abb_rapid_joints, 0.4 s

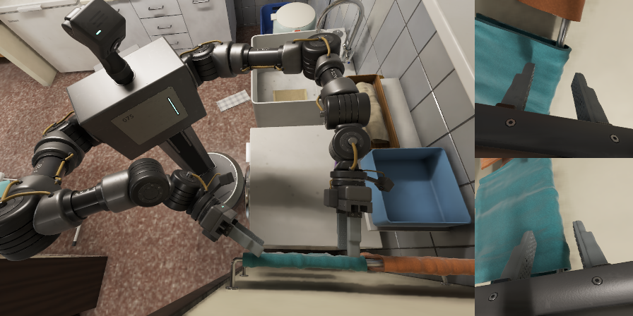R joints 121 8 -104 100 -46 -49 76, 665 64 539, 92 37 -15, 22 -14 97, 46. L joints 105 44 -89 82 -27 4 9, 766 218 538, 75 -61 -26, 21 -14 97, 46. Torso joints 846. Base. Camera 687 73 1042, -39 12 -91, 54 83 -12
T_ROB_R: MoveAbsJ [120.6,7.5,-103.6,100.3,-45.6,-48.8,76.2], vmax, fine, tool0;
T_ROB_R: g_MoveTo 46.3;
T_ROB_L: MoveAbsJ [104.7,44.4,-88.8,82.0,-27.3,4.2,9.2], vmax, fine, tool0;
T_ROB_L: g_MoveTo 46.3;
Set_torso [845.8];
Set_base [0.0,0.0,0.0];

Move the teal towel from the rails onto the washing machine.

T_ROB_R: MoveAbsJ [119.5,9.0,-105.0,98.6,-40.8,-47.8,71.5], vmax, fine, tool0;
T_ROB_R: g_MoveTo 43.3;
T_ROB_L: MoveAbsJ [103.8,41.8,-88.9,78.4,-26.6,4.9,8.3], vmax, fine, tool0;
T_ROB_L: g_MoveTo 43.3;
